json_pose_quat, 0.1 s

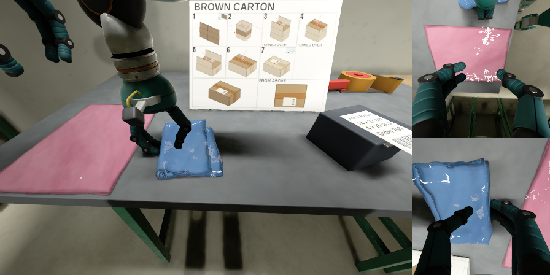R 433 47 19, 0 -9 -100, 4 100 -9, 30, tips 0 -23 146, 12 23 147, -12 24 147. L 458 207 189, 0 1 -100, -99 16 0, 55, tips 0 37 145, 12 -35 146, -12 -36 147. Base. Head -7 40. Camera 192 -10 236, 76 -9 -65, -12 -99 0
{"right": {"position": [0.433, 0.047, 0.019], "rotation": [0.000, 0.018, 0.999, -0.045], "gripper": 0.030, "thumb": [0.000, -0.023, 0.146], "index": [0.012, 0.023, 0.147], "middle": [-0.012, 0.024, 0.147]}, "left": {"position": [0.458, 0.207, 0.189], "rotation": [0.001, -0.650, 0.760, 0.003], "gripper": 0.055, "thumb": [0.000, 0.037, 0.145], "index": [0.012, -0.035, 0.146], "middle": [-0.012, -0.036, 0.147]}, "base": [0.000, 0.000, 0.000], "head": [-0.124, 0.705]}

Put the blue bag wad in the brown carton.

{"right": {"position": [0.433, 0.043, 0.016], "rotation": [-0.001, 0.019, 0.999, -0.049], "gripper": 0.021, "thumb": [0.000, -0.018, 0.146], "index": [0.012, 0.018, 0.147], "middle": [-0.012, 0.019, 0.147]}, "left": {"position": [0.458, 0.206, 0.190], "index": [0.012, -0.036, 0.146]}, "head": [-0.122, 0.703]}
